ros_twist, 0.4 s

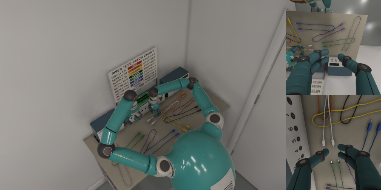R 476 -54 972, 0 3 -100, -100 -8 0, 21, tips 0 -20 146, 12 19 147, -12 19 147. L 369 187 1213, 5 1 -100, 0 100 1, 22, tips 0 20 145, 12 -19 147, -12 -19 147. Base. Camera -338 569 2305, 56 -38 -74, -62 -78 -8

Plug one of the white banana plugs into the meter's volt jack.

right_twist: {linear: {x: 0.013, y: 0.012, z: -0.146}, angular: {x: -0.02, y: -0.01, z: 0.16}}
right_gripper: {position: 0.021}
right_thumb: {thumb_x: 0.000, thumb_y: 0.000, thumb_z: 0.000}
right_index: {index_x: 0.000, index_y: 0.000, index_z: 0.000}
right_middle: {middle_x: 0.000, middle_y: 0.000, middle_z: 0.000}
left_twist: {linear: {x: 0.000, y: 0.000, z: 0.000}, angular: {x: 0.00, y: 0.00, z: 0.00}}
left_gripper: {position: 0.022}
left_thumb: {thumb_x: 0.000, thumb_y: 0.000, thumb_z: 0.000}
left_index: {index_x: 0.000, index_y: 0.000, index_z: 0.000}
left_middle: {middle_x: 0.000, middle_y: 0.000, middle_z: 0.000}
cmd_vel: {linear: {x: 0.000, y: 0.000}, angular: {z: 0.000}}
